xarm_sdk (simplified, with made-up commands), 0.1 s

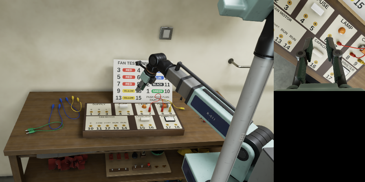R 612 346 230, 31 26 -91, 65 -76 1, 28. Base. Camera -566 606 884, 86 -18 -49, -15 -98 9
arm.set_servo_cartesian([611.8, 345.9, 230.0, 179.6, -24.0, 40.6])
arm.set_gripper_position(250)
base.move(0.0, 0.0, 0.0)

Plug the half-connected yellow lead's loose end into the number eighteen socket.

arm.set_servo_cartesian([646.7, 287.0, 244.5, 179.5, -9.8, 49.7])
base.move(0.0, -0.2, 0.0)
